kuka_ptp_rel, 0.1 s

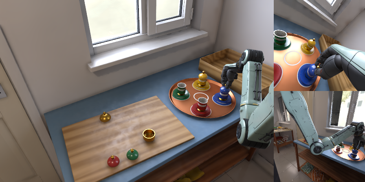R joints 48 16 108 8 -87 -12, 496 -388 875, 0 0 -100, 83 -56 0, 8, tips 20 41 149, 31 69 150, 8 69 150, -13 50 74. Torso joints 616. Base. Camera -27 502 1543, 69 -41 -60, -54 -84 -4

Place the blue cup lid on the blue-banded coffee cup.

PTP_REL {A1 -0.08, A2 0.44, A3 0.87, A4 -0.05, A5 -1.29, A6 0.26}
GRIP(15.8)
SET_thumb({thumb_x 0.0, thumb_y -2.8, thumb_z 0.0})
SET_index({index_x 0.0, index_y 3.2, index_z 0.0})
SET_middle({middle_x 0.0, middle_y 3.7, middle_z 0.0})
